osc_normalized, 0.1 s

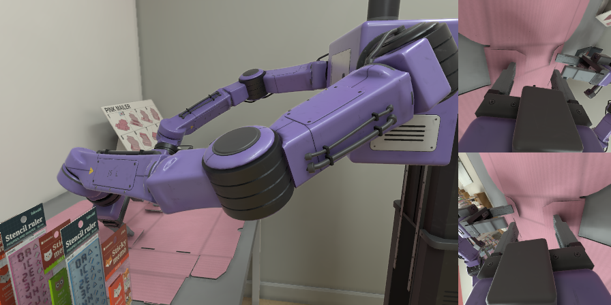R 582 -20 49, 4 70 -72, -4 -72 -70, 75. L 590 98 49, -3 -70 -71, -4 -71 70, 75. Base. Camera 267 735 358, 14 -96 -23, -99 -14 -1

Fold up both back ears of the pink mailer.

[-0.003, -0.008, 0.044, -0.068, 0.003, 0.001, -0.59, 0.002, 0.013, 0.046, 0.071, -0.002, 0.001, -0.60, 0.000, 0.000, 0.000]
